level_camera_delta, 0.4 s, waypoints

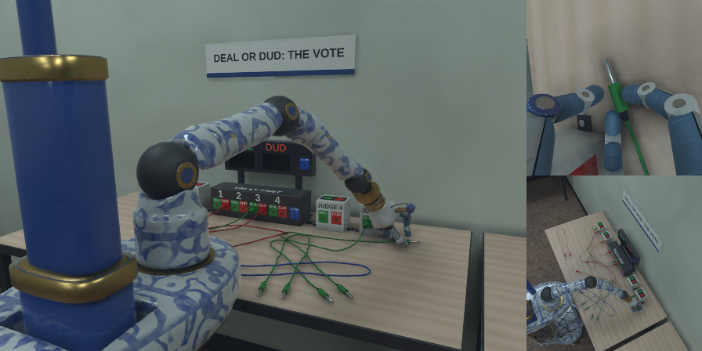R 406 472 1236, 59 77 22, -72 63 -28, 22, tips 0 -21 147, 17 8 145, -17 8 145. Base. Camera 489, 0 21 98, 100 2 0

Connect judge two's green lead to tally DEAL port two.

R501505500500500500478t500509497i491497497m509497497 B500500500
